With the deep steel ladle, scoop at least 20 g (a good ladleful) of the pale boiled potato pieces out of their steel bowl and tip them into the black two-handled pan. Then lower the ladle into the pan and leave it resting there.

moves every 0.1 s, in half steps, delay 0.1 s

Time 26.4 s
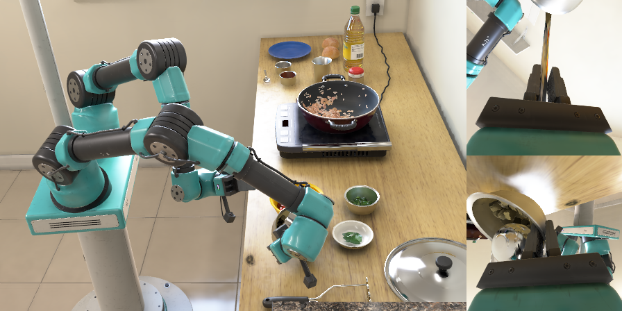C533 R513754526476570568419523447009 L499728561579468448560529575016

R502518498504502504500 L514482494507498530500
R504512498 L518478489509496534500
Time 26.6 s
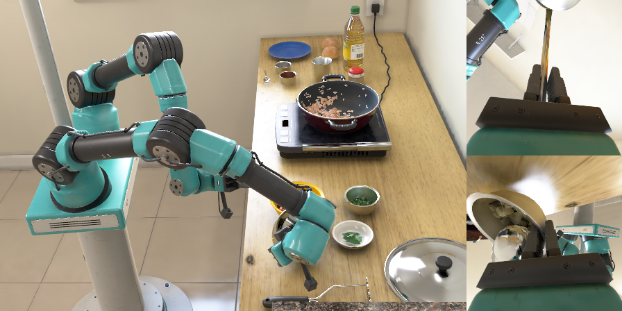C533 R513756526474568569418522447009 L500727561583477449556533576016

R504506500502502502500 L520470487511494534500
L522468485511494534500
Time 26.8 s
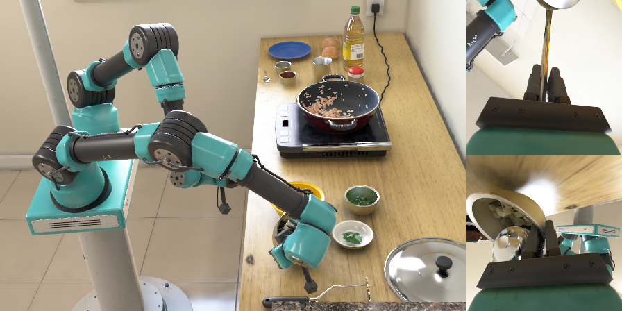C533 R513757526474567569418522447009 L502724560586489450550536579016

R502500498502504500500 L523468483513494534500
L523468481515492533500
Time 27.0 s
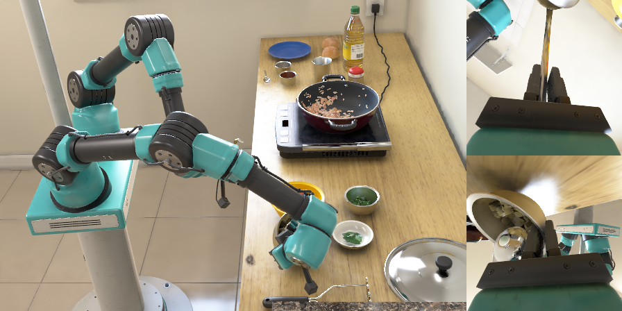C533 R513757526473567569418522448009 L505721558588501452544538582016

R502498498502502502500 L525470479515492533500
R502500498502502502500 L523472479515492531500
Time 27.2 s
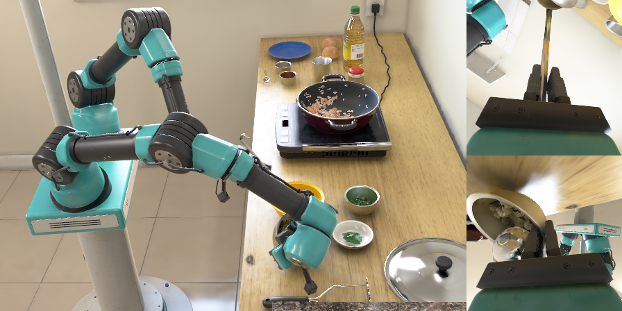C533 R513757526473566570418522448009 L507718556589514456536538585016

R502500498 L523474481515492529500
R502500498502502500500 L523476479515494527500
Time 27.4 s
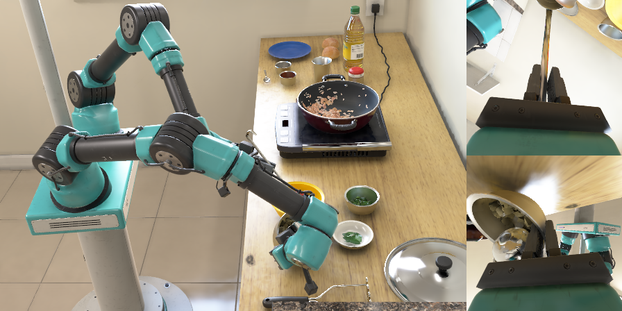C533 R513757526473566570417522448009 L510716554588526460529536588016

L523476479515494525500
L521476479515494525500
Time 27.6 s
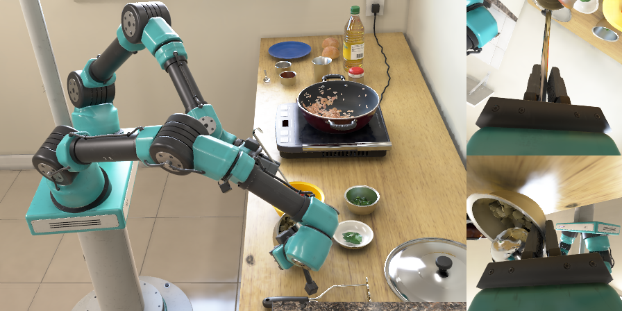C533 R513757526472565571418522448009 L513714552586536464524534591016

R502502498496504500500 L521476479515496525500
R500502498494504496500 L519478481515498523500
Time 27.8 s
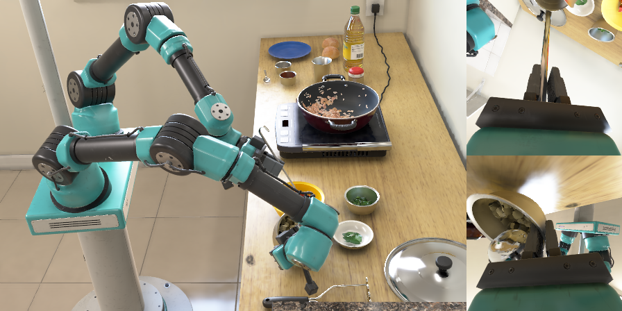C533 R513757526472565571418522448009 L515712549584545469518531593016

R500502498492504494500 L514482486513498520500
R500502500490504492500 L506486492513496516500
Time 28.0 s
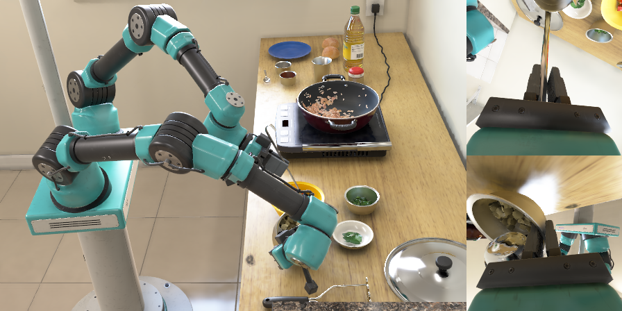C533 R513757526474567570418523447009 L518710547581551472515528595016

R498502502488504488500 L500488498508498514500
R496502502487502484500 L496488502504498510500
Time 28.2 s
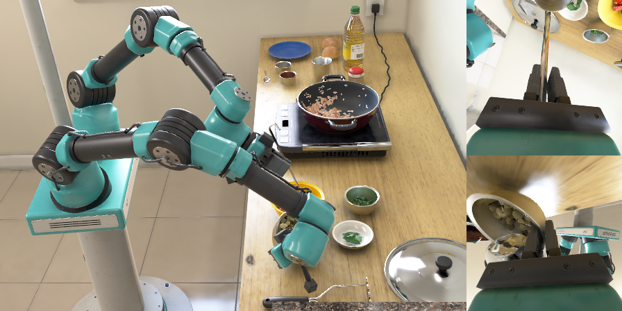C533 R513757526476570567419524447009 L518709546579556475512525596016

R498502502485502484500 L494494506502496504500
R498504502483502483500 L490496508
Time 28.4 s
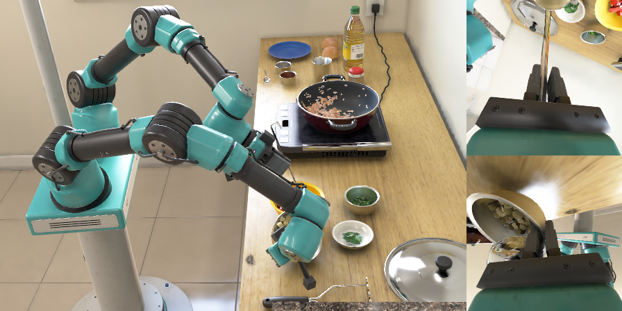C533 R513758526481575564420526446008 L518708547578559476511524596016

R496502502483502483500 L490498508500498500500
R496502500483502483500 L492500508500498500500
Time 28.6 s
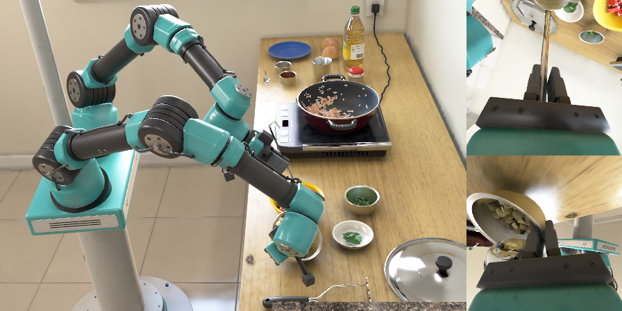C533 R512758527486580559422528444008 L517708547578558477510525596016

R498504500485500482500 L494502508500498498500
R500504502485500480500 L494504508
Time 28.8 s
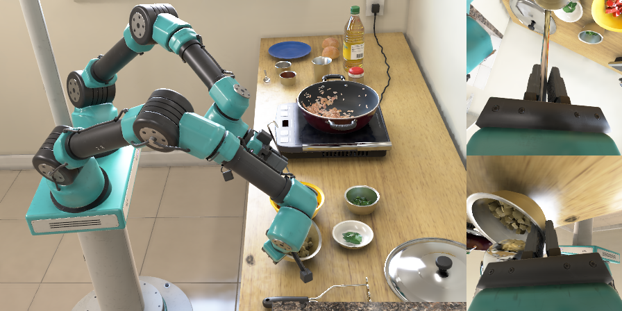C533 R512758527492584554423529443008 L516709548579557477510525596016

R498504502483502481500 L496506506500498498500
R498504500483500481500 L500506506498498498500
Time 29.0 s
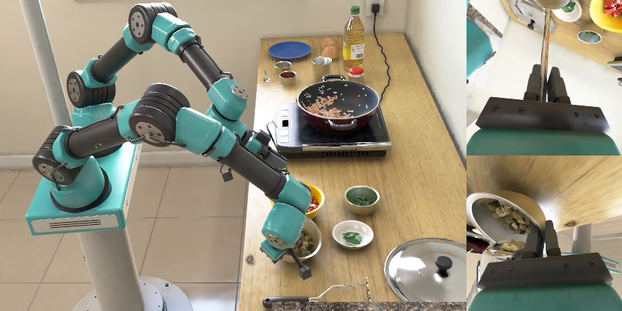C533 R512759527498587549425531441008 L516709549579557477509525596016

R500506500483500481500 L502506504496496498500
R500506500483500481500 L504506504496496498500
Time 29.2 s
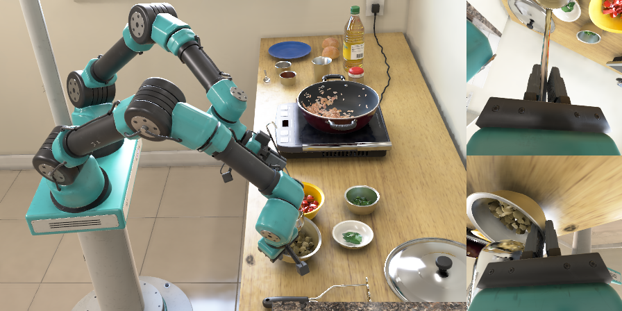C533 R512760527504590543427532439008 L516710550580556478509526596016

R500506500483500481500 L504506504496496496500
R502508500483500481500 L508506504496496498500
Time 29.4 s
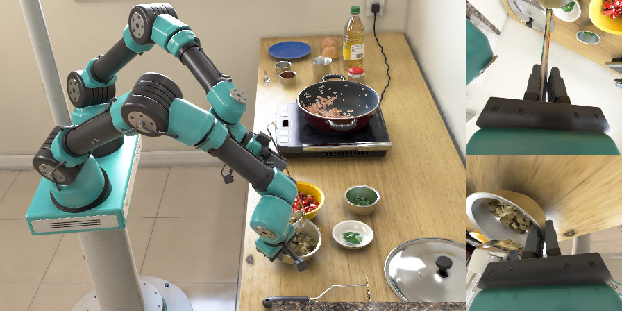C533 R512761527511592537430533437008 L516711550581555478507527596016

R502508500485500482500 L512504502498496502500
R502508500488500486500 L516498499500494504500
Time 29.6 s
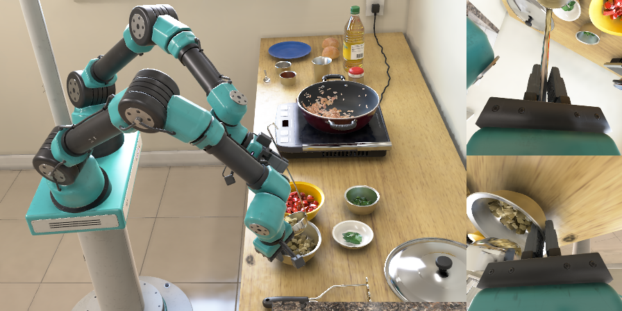C533 R512762527518594531432534435008 L518711550581555479506529596016

R502506498490500488500 L516494497500494504500
R500504498494500492500 L510496498
